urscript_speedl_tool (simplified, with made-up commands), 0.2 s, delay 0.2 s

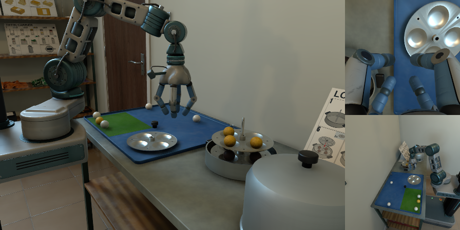R 12 270 939, 0 100 -1, 16 1 99, 43, tips 0 -31 158, 32 0 157, 0 31 158, -32 0 158. Base. Camera 1243, 0 29 96, 100 -1 0

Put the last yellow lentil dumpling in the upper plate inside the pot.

speedl(in_tool([0.195, 0.113, 0.032, -0.04, 0.02, 0.04]), a=5)
rq_move(186)
set_thumb([0.000, 0.000, 0.000])
set_index([0.000, 0.000, 0.000])
set_middle([0.000, 0.000, 0.000])
set_ring([0.000, 0.000, 0.000])
set_base([0.000, 0.000, 0.00])
